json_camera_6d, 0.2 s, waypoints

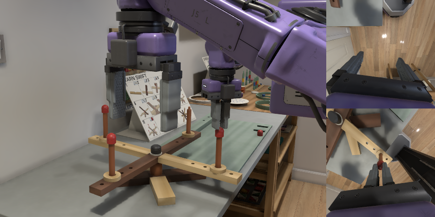R 155 42 940, 0 97 24, 95 -7 31, 14. L -32 11 520, -1 97 24, 78 15 -61, 94. Base. Camera 490, 0 -97 -24
{"right": {"position": [0.155, 0.042, 0.940], "rotation": [-0.315, -0.226, 0.922, 0.949, -0.072, 0.306], "gripper": 0.014}, "left": {"position": [-0.032, 0.011, 0.520], "rotation": [0.626, -0.182, 0.758, 0.780, 0.154, -0.607], "gripper": 0.094}, "base": [0.000, 0.000, 0.000]}

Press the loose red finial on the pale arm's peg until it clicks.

{"right": {"position": [0.154, 0.059, 0.944], "rotation": [-0.314, -0.227, 0.922, 0.949, -0.072, 0.305], "gripper": 0.014}, "left": {"position": [-0.032, 0.011, 0.520], "rotation": [0.626, -0.182, 0.758, 0.780, 0.154, -0.607], "gripper": 0.094}, "base": [0.000, 0.000, 0.000]}
